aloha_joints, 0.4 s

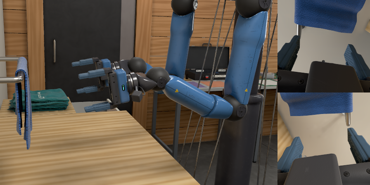R joints -32 3 113 -52 -53 -45, 601 -53 1162, 98 -13 -17, 17 -2 99, 90. L joints -2 -1 118 9 -38 -98, 630 176 1162, 98 -12 -17, -17 2 -99, 90. Torso joints 787. Base. Camera 858 1061 1384, -40 -89 -23, -92 40 4
[-0.034, -0.010, 2.057, 0.150, -0.656, -1.704, 0.96, -0.561, 0.059, 1.976, -0.905, -0.923, -0.782, 0.96, 0.787, 0.000, 0.000, 0.000]

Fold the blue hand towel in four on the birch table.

[-0.036, -0.010, 2.057, 0.146, -0.656, -1.701, 0.96, -0.560, 0.057, 1.978, -0.904, -0.922, -0.783, 0.96, 0.787, 0.002, 0.009, 0.002]
